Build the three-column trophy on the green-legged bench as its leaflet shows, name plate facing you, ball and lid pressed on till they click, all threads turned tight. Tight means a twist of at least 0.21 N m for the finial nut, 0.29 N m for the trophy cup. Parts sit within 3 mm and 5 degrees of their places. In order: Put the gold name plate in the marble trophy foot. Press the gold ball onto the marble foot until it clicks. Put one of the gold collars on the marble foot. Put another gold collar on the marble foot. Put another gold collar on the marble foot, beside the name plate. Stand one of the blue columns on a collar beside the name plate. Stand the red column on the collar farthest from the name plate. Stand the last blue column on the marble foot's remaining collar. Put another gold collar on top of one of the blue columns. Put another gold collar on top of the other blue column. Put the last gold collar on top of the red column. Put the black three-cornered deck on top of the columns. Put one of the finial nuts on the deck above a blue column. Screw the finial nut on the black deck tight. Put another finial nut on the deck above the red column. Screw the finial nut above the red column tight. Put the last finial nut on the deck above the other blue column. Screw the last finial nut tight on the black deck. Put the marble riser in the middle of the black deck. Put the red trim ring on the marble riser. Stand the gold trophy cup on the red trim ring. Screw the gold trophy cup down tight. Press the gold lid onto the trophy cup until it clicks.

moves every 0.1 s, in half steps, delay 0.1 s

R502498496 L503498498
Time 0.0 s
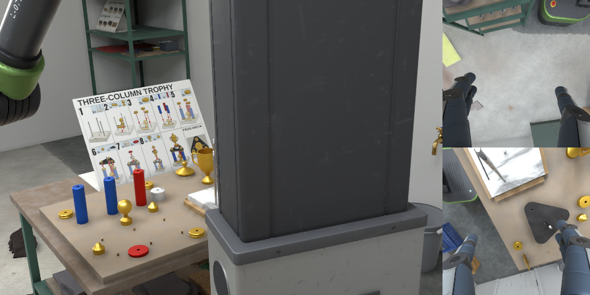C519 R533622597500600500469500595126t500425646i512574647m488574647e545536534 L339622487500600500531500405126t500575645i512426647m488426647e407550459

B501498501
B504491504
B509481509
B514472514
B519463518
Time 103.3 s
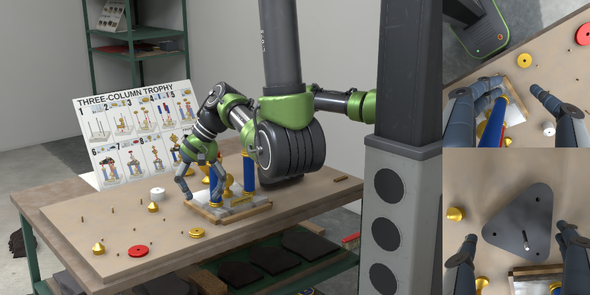C519 R531648624500600500556500417126t500425646i512574647m488574647e606582553 L480638548501600500400501494045t500531645i512470646m488470646e524580467

L482572461500470503500
L490554475500482500500
L496532488
L498514494
hold
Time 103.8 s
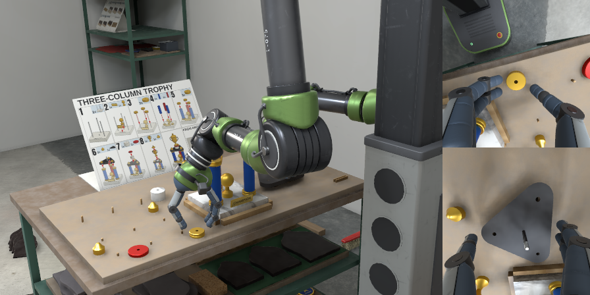C519 R531648624500600500556500417126t500425646i512574647m488574647e606582553 L477651541500600500403500475045t500531645i512470646m488470646e526579467

hold
hold
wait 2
L502514499
L500528497
L500528497
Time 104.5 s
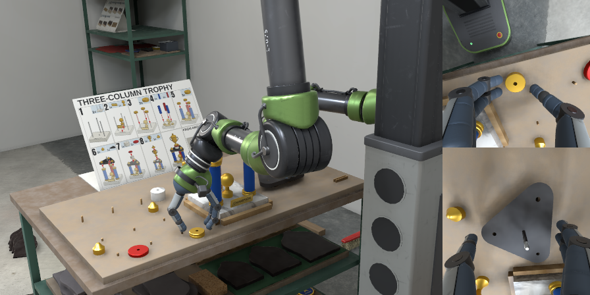C519 R531648624500600500556500417126t500425646i512574647m488574647e606582553 L476652541501600500403501474045t500531645i512470646m488470646e526580467

hold
hold
hold
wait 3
Lt500495500i500504500m500505500
hold
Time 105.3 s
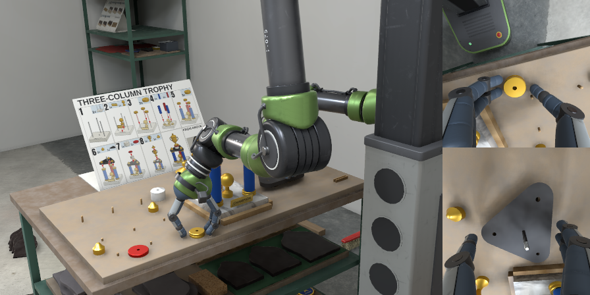C519 R531648624500600500556500417126t500425646i512574647m488574647e606582553 L476655541500600500403500475045t500531645i512470646m488470646e526580468

Lt500495500i500504500
Lt500495500i500504500m500504500
Lt500495500i500504500m500504500
Lt500495500i500504500m500504500
Lt500499500i500501500m500505500
Lt500495498i500502499m500503499
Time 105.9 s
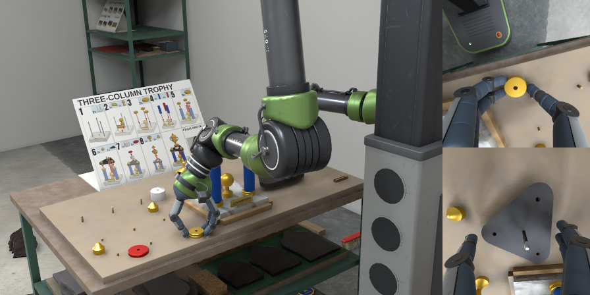C519 R531648624500600500556500417126t500425646i512574647m488574647e606582553 L476655541500600500403500474032t500525646i512476646m488476647e526580468

Lt500490496i500506498m500506498
Lt500488496i500508498m500507498
L500488500t500491498i500506499m500506499
L500470503t500492498m500506498
L493444517500504500500i500507498
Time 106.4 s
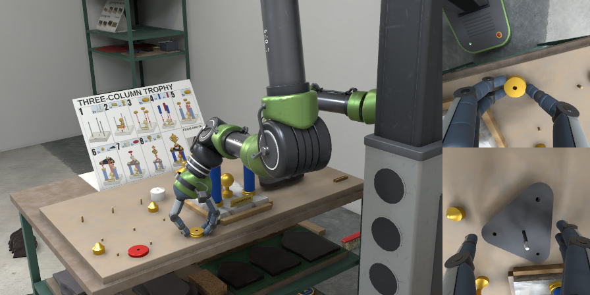C519 R531648624500600500556500417126t500425646i512574647m488574647e606582553 L476655541501600500403501475030t500523645i512476646m488477647e526580468

L482416537500508500500t500493498m500507498
L473396561502512499500
L466382576502514499500
L468380589502514499500
L475382599500514500500
